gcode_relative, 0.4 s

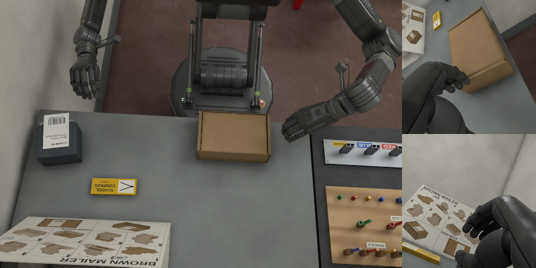R 422 -430 867, 86 25 -44, 46 -2 89, 27, tips 15 26 124, 21 68 125, 4 68 125, -12 69 122, -27 72 109. L 505 199 882, -1 4 -100, -17 98 4, 86, tips 15 4 124, 21 -97 126, 4 -97 125, -12 -98 121, -28 -98 105. Base. Camera 1014 -108 1920, -41 1 -91, -4 100 3

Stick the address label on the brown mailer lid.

T1 G91 G1 X-13.8 Y-82.8 Z-16.0 A-3.7 B-10.9 C-8.2 S27.5
